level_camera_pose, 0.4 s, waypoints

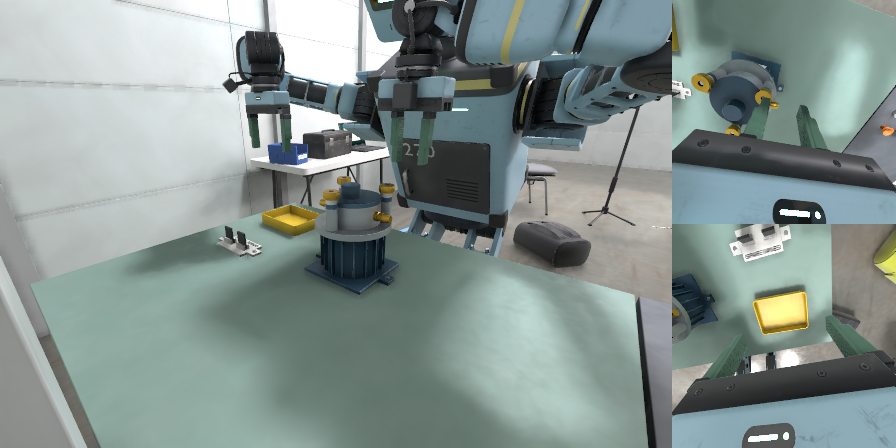R -163 90 780, 0 100 0, -76 0 65, 110. L 126 83 535, -1 100 0, 78 1 -63, 38. Base. Camera 311, 0 36 93, 100 1 0
R459522445500600500424500565110 L532521384499600500578501437038 B500500500

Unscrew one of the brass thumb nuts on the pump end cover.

L525525386499600500521500402038
